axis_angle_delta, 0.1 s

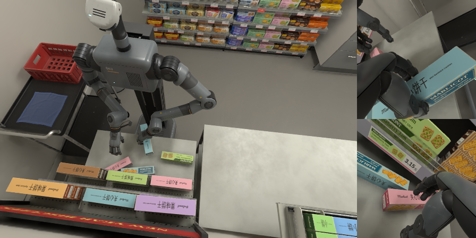R 389 -64 137, 13 1 -99, 99 6 13, 70, tips 17 3 124, 27 90 125, 6 90 125, -16 90 121. L 279 72 82, -4 7 -100, -42 90 7, 46, tips 17 -16 123, 26 -78 125, 6 -79 124, -15 -78 121. Base. Camera 662 366 1254, -44 -7 -89, -18 98 1

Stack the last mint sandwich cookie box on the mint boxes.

right position: 0.0 0.0 0.0; gripper: 7.0; thumb: 0.0 0.0 0.0; index: 0.0 0.0 0.0; middle: 0.0 0.0 0.0; ring: 0.0 -0.1 0.0
left position: 2.7 0.8 4.2; rotation: 0.10 0.37 0.92 7.1; gripper: 3.1; thumb: 0.1 -1.5 -0.3; index: -0.1 0.9 -0.1; middle: 0.0 0.4 -0.1; ring: 0.0 0.2 0.0
base: 0.0 0.0 0.0
